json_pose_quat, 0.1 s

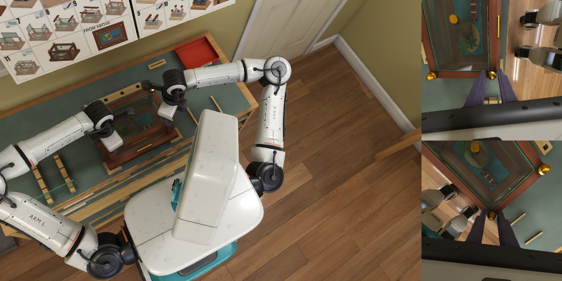R 394 -107 168, 0 0 -100, 67 -74 0, 26. L 377 122 170, 0 0 -100, -98 -21 0, 26. Base. Camera -20 146 1237, 24 -30 -92, -45 -87 17
{"right": {"position": [0.394, -0.107, 0.168], "rotation": [0.000, 0.934, 0.358, -0.002], "gripper": 0.026}, "left": {"position": [0.377, 0.122, 0.170], "rotation": [0.000, -0.778, 0.628, 0.001], "gripper": 0.026}, "base": [0.000, 0.000, 0.000]}

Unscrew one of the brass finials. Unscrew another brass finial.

{"right": {"rotation": [0.000, 0.991, 0.135, -0.002]}, "left": {"rotation": [0.000, -0.613, 0.790, 0.001]}}
